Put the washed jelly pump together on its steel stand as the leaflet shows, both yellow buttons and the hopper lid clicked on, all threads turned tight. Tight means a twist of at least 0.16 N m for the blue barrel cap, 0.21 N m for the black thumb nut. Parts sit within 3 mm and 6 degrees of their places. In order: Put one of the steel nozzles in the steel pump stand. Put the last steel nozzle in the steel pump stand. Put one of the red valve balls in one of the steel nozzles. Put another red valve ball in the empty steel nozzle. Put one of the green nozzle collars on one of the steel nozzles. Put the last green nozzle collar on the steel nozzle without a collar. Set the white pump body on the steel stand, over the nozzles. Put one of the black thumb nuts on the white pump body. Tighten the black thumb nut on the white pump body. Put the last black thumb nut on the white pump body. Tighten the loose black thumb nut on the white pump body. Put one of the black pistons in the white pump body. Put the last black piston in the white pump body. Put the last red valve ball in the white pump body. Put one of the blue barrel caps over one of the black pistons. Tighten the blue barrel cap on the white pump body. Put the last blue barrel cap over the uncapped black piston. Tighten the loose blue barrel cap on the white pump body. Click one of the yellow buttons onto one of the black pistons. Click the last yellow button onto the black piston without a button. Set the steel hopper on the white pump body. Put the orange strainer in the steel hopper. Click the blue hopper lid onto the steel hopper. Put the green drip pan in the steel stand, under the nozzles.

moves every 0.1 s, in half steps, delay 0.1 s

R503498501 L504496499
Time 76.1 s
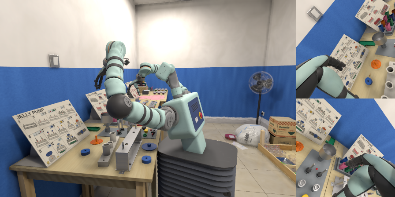C511 R476543524500600500414500551081t513490603i518589604m503590605e536504576 L447522444500600500586500449081t513510603i518411604m503410605e476533383

Re486516507
Re468536514
Re458550516
Re457552511
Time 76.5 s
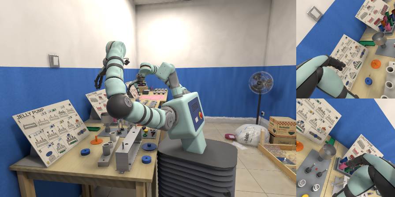C511 R476543524500600500414500551081t513490603i518589604m503590605e530510578 L448522444500600500586500449081t513510603i518411604m503410605e476533383

Re459550507
Re468540502
R504496499
hold
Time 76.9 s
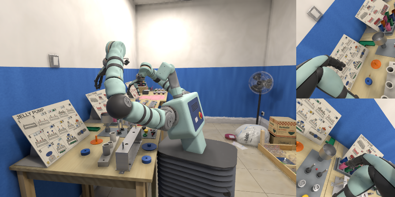C511 R476544524500600500414501551081t513490603i518589604m503590605e524517579 L447522444500600500586500449081t513510603i518411604m503410605e476533383

hold
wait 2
Rm500497500
Ri498500500m500480498
Ri496500500m500457483
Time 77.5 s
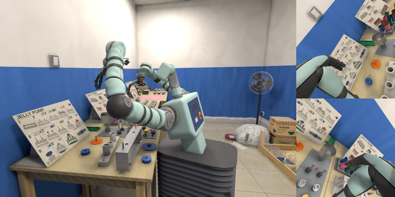C511 R476543524500600500414500551081t513490603i518589604m503587605e525517579 L447522444500600500586500449081t513510603i518411604m503410605e476533383

Ri496500500m501454463
Ri497500500m502471463
Rm501489478
hold
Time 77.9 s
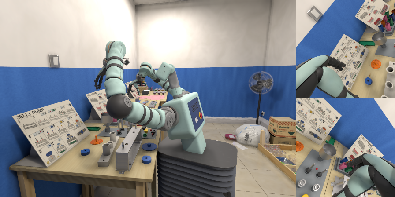C511 R476543524500600500414500551061t513490603i513589604m505538569e525517579 L448522444500600500586500449081t513510603i518411604m503410605e476533383

Rm500499495
hold
B495499507
B485497521
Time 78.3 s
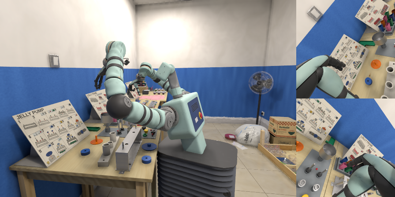C511 R476543524501600500414500551061t513489603i513589604m505537563e525517579 L448522443500600500586500449081t513510603i518411604m503410605e478533382

B474495537
B464493551
B457491560
L509496499 B454489565
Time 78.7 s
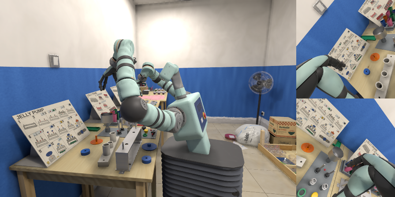C511 R483543507500600500408500539061t513489603i513589604m505537562e525517566 L465522424500600500592500460081t513510603i518411604m503410605e506533365

B454489566
B457491562
B463492552
B473494538
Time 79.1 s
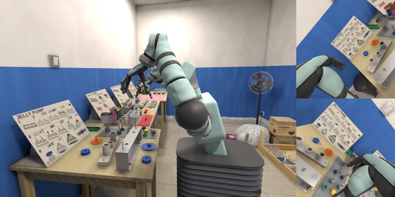C511 R498543485500600500402500521061t513489603i513589604m505537562e527517551 L497522399500600500598500479081t513510603i518411604m503410605e546533350

B485497522
hold
hold
hold
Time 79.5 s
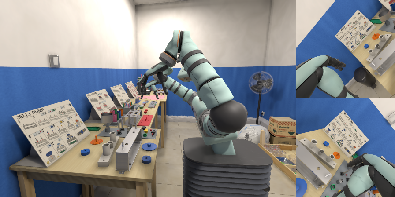C511 R503543479500600500401500516061t513489603i513589604m505537562e528517548 L506522393500600500599500484081t513510603i518411604m503410605e555533348

hold
hold
hold
hold
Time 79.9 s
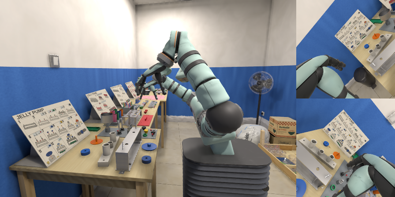C511 R503543479500600500401500516061t513489603i513589604m505537562e528517548 L506522393500600500599500484081t513510603i518411604m503410605e554533348

hold
hold
hold
hold
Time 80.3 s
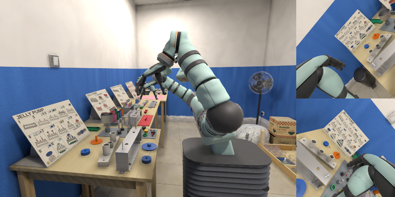C511 R503543479501600500401500516061t513489603i513589604m505537562e528517548 L505522393500600500599500484081t513510603i518411604m503410605e554533348

R504500499499500498500
R503504498495500496500e497506502
R503508493490500492500e496508505
R505512490487498487500e494512506
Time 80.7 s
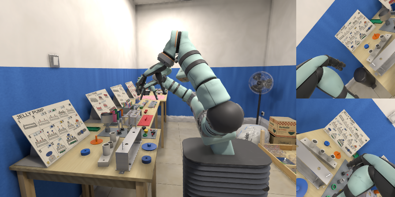C511 R503544478503600498401503516061t513489603i513589604m505537562e527518548 L505522393500600500599500484081t513510603i518411604m503410605e554533348

R509514485482498483500e494514509
R513518480477500479500e493516507
R519518474471502474500e493518512
R521518467466504467500e491520508
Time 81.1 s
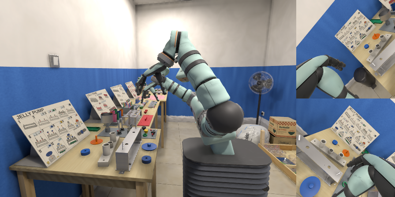C511 R505548473517597483403519514061t513489603i513589604m505537562e526521550 L505522393500600500599500484081t513510603i518411604m503410605e554533348

R527512461459508460500e492522513
R533504455452512452500e491526515
R534494449448518446500e492530520
R533480448442526437500e490534518
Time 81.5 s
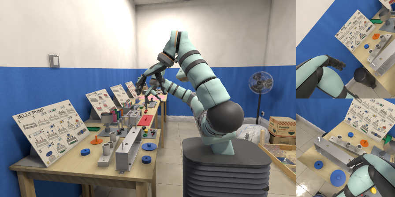C511 R512550462543577453415553509061t513489603i513589604m505537562e525525553 L505522393500600500599500484081t513510603i518411604m503410605e554533348

R527460446439532425500e489534519
R518440450437538415500e493532522
R500422457436544406500e494536523
R474412467437550393500e493540522
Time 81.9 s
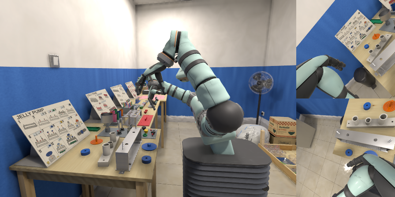C511 R517539449553517417460591493061t513489603i513589604m505537562e523531557 L505522393500600500599500484081t513510603i518411604m503410605e554533348

R441406483441554384500e494538520
R411412503442556375500e496540524
R384428523442558368500e495544522
R359454544444556360500e498548525
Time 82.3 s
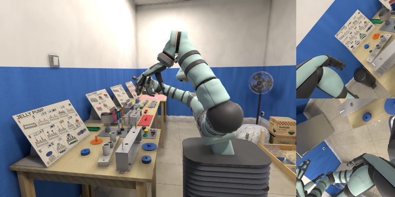C511 R500518446498452412534582454061t513489603i513589604m505537562e523538561 L505522393500600500599500484081t513510603i518411604m503410605e554533348

R344488564445554357500e497548521
R341526578446554356500e500546522
R351564590446554356500
R373582598449554364500e506530520
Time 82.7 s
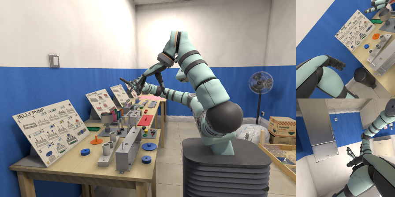C511 R463520461419473449554499416061t513489603i513589604m505537562e523547566 L505522393500600500599500484081t513510603i518411604m503410605e554533348

R408554601455556384500
R445518598464556404500
R473502594469554415500e519456514
R496506589472550420500e520456513
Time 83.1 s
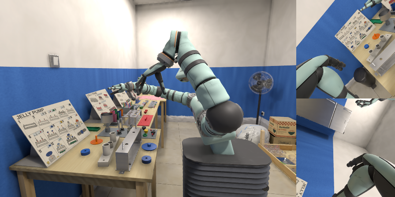C511 R444532483409539484493448415061t513489603i513589604m505537562e526542570 L505522394500600500599500484081t513510603i518411604m503410605e554533348

R511528583475546421500e518468512
R524550577479544423500e516480513
R536560570482540428500e514488515
R544552560486534435500e513490513
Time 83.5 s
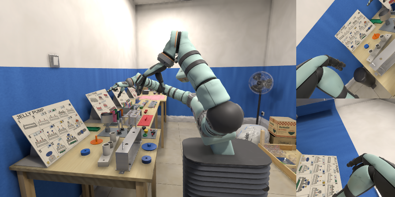C511 R448543501443582499437455436061t513489603i513589604m505537562e531537574 L505522393500600500599500484081t513510603i518411604m503410605e554533348

R547542550489530440500e511490510
R549532542492526448500e509490506
R545526535496522457500e506496506
R540516529497516466500e506496506
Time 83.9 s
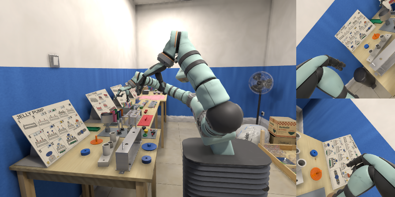C511 R458553511481598500412483455061t513489603i513589604m505537562e533535576 L505522393500600500599500484081t513510603i518411604m503410605e554533348

R533512521499512472500e504496502
R524506515500508481500e499498498
R517502511500506488500
hold
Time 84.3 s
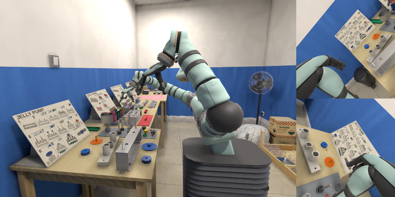C511 R465556516499600500407499463061t513489603i513589604m505537562e534535577 L505522394500600500599500484081t513510603i518411604m503410605e554533348

hold
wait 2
R504496502
R504494502
R504494502
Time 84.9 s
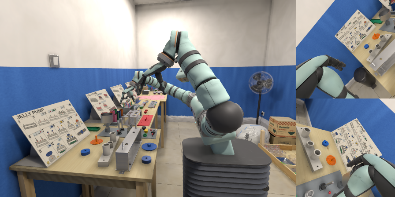C511 R465556516500600500407500464061t513489603i513589604m505537562e535535578 L505522394500600500599500484081t513510603i518411604m503410605e554533348

hold
hold
R504516502t500505501i500495501
R504540502t500511501i500489501
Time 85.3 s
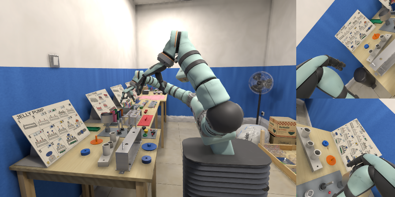C511 R466557516500600500407500464059t513491604i513587604m505537562e535535578 L505522393500600500599500484081t513510603i518411604m503410605e554533348

R503566501t500512501i500487501
R501586502t500512500i500487500
R503600501t500512500i500487500
R504604502t500512500i500487500
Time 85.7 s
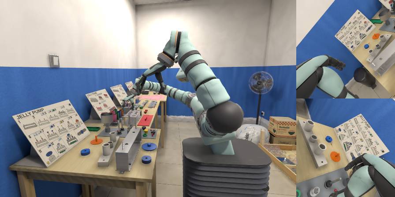C511 R466576516500600500407500464035t513506605i513570605m505537562e534544581 L505522394500600500599500484081t513510603i518411604m503410605e554533348

R504600502500500500500t500504500i500499500
R503590501t501511499i501490499m500500499
R503568501t500499500i500498500m501500500
R503546501t500503500i500496500
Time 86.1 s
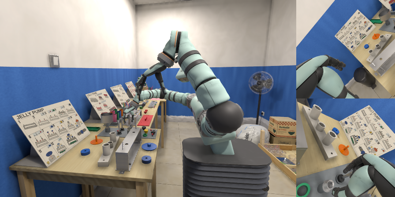C511 R466596516500600500407500464021t513515604i514561605m505537562e534554583 L505522394500600500599500484081t513510603i518411604m503410605e554533348

R503522501t500506499i500494499
Rt501523495i502479494m500500498
Rt500501500i499500500m499500500
Rt499495501i499508502
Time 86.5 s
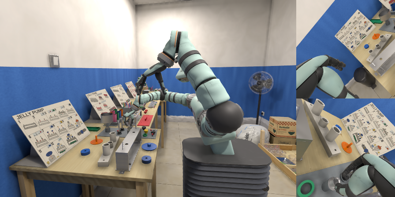C511 R466599516500600500407500464003t513527602i514549602m505537561e534556583 L505522394500600500599500484081t513510603i518411604m503410605e554533348

R503500501t499490502
R503510501m500500501
R503522501t500502500i500498500
R503526501t500506499i500495499
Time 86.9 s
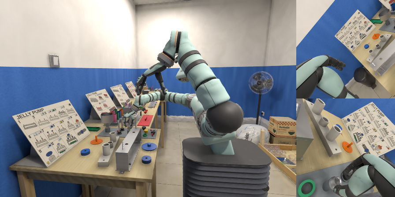C511 R466602516500600500407500464018t512518604i513560605m505537562e534558583 L505522394500600500599500484081t513510603i518411604m503410605e554533348

R503522501t500503500i500498500
R503512501t500503500i500497500
Rt501505499i501494499m500500498
Rt500501500i500498500m501500500
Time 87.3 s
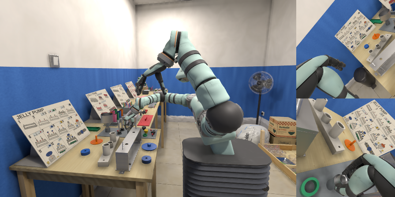C511 R466605516500600500407500464012t513522604i513557605m505536562e534560583 L505522394500600500599500484081t513510603i518411604m503410605e554533348

Ri499499500m500500501
Rt500501500i500499500m500500501
Rt501506499i501494498m500500498
Rt501510498i502489497
Rm500500497
